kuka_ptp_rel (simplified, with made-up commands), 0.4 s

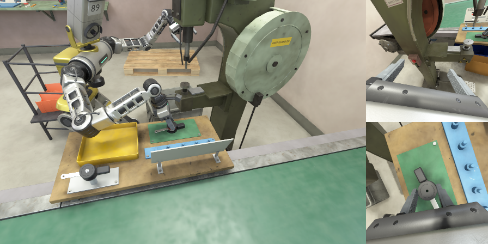R joints 65 57 -46 97 -109 92 18, 526 -323 846, 37 8 -93, 21 -98 0, 46. L joints 71 50 -25 92 -96 79 -36, 563 257 1061, 68 -56 -48, -73 -54 -42, 110. Torso joints 236. Base. Camera 597 -983 1426, -2 76 -65, 100 6 4

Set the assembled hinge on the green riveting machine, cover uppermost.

R: PTP_REL {A1 0.53, A2 -0.05, A3 0.24, A4 0.00, A5 0.26, A6 0.57, A7 0.06}
R: GRIP(60.1)
L: PTP_REL {A1 -0.12, A2 0.09, A3 0.08, A4 0.11, A5 0.06, A6 -0.05, A7 0.00}
